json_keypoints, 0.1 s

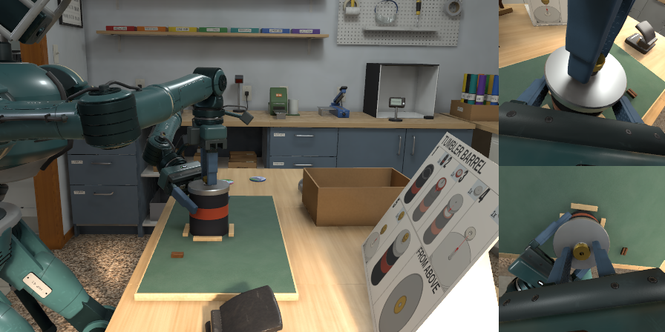R 483 -58 144, 0 0 -100, 35 -94 0, 34. L 482 -58 85, 65 -62 -43, -70 -72 -2, 88. Base. Camera 548 -1036 408, 2 97 -24, 100 -2 1
{"right": {"points": [483.0, -57.4, 263.9, 473.3, -32.4, 143.8, 492.2, -83.5, 144.0]}, "left": {"points": [403.6, 16.4, 136.6, 444.6, -97.0, 83.9, 519.7, -19.4, 85.9]}, "base": [0.0, 0.0, 0.000]}

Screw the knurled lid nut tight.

{"right": {"points": [483.1, -57.0, 263.9, 470.3, -33.4, 143.8, 495.1, -82.0, 144.0]}, "left": {"points": [403.5, 16.4, 136.6, 447.4, -94.0, 84.0, 516.7, -22.4, 85.9]}, "base": [0.0, -0.2, 0.000]}
